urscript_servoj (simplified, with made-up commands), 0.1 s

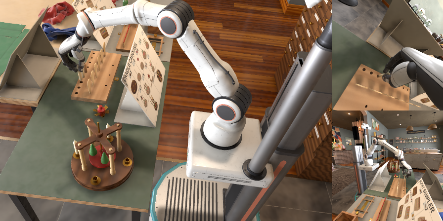R joints 25 42 75 -5 41 -34, 738 -288 119, -18 -9 -98, 98 -12 -17, 2, tips 23 57 175, 30 80 175, 5 79 173, -14 57 94, -30 56 85. Torso joints 522. Base. Camera 286 770 1059, 1 -68 -74, -99 -10 9
servoj([0.4293, 0.7274, 1.3100, -0.0913, 0.7211, -0.5985])
rq_move(252)
set_thumb([0.023, 0.057, 0.175])
set_index([0.030, 0.080, 0.175])
set_middle([0.005, 0.079, 0.173])
set_ring([-0.014, 0.057, 0.094])
set_little([-0.030, 0.056, 0.085])
set_torso([0.522])
set_base([0.000, 0.000, 0.0000])

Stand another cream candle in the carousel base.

servoj([0.4140, 0.6695, 1.3190, -0.0973, 0.7955, -0.6714])
rq_move(255)
set_thumb([0.022, 0.068, 0.172])
set_index([0.030, 0.075, 0.173])
set_middle([0.006, 0.074, 0.170])
set_little([-0.030, 0.056, 0.084])
set_base([0.000, 0.000, -0.0004])
